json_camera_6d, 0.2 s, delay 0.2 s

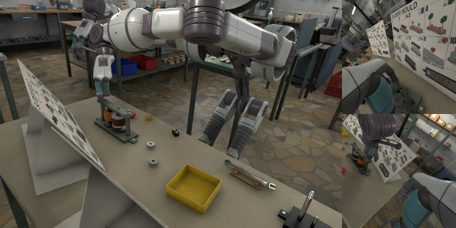R -416 -286 1142, -7 88 46, -37 41 -83, 51, tips 21 22 153, 30 93 155, 6 94 154. L -272 -62 935, -5 88 47, -27 -47 84, 3, tips 24 -41 133, 29 -74 136, 9 -56 78. Base. Camera 514, 7 -88 -47
{"right": {"position": [-0.416, -0.286, 1.142], "rotation": [0.925, 0.230, -0.301, -0.373, 0.409, -0.833], "gripper": 0.051, "thumb": [0.021, 0.022, 0.153], "index": [0.030, 0.093, 0.155], "middle": [0.006, 0.094, 0.154]}, "left": {"position": [-0.272, -0.062, 0.935], "rotation": [-0.962, 0.082, -0.261, -0.268, -0.468, 0.842], "gripper": 0.003, "thumb": [0.024, -0.041, 0.133], "index": [0.029, -0.074, 0.136], "middle": [0.009, -0.056, 0.078]}, "base": [0.000, 0.000, 0.000]}

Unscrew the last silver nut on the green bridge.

{"right": {"position": [-0.416, -0.286, 1.142], "rotation": [0.925, 0.231, -0.301, -0.373, 0.410, -0.832], "gripper": 0.051, "thumb": [0.021, 0.022, 0.153], "index": [0.030, 0.093, 0.155], "middle": [0.006, 0.094, 0.154]}, "left": {"position": [-0.273, -0.062, 0.932], "rotation": [-0.817, -0.322, 0.478, 0.572, -0.354, 0.740], "gripper": 0.007, "thumb": [0.024, -0.039, 0.133], "index": [0.027, -0.077, 0.135], "middle": [0.009, -0.056, 0.085]}, "base": [0.000, 0.000, 0.000]}
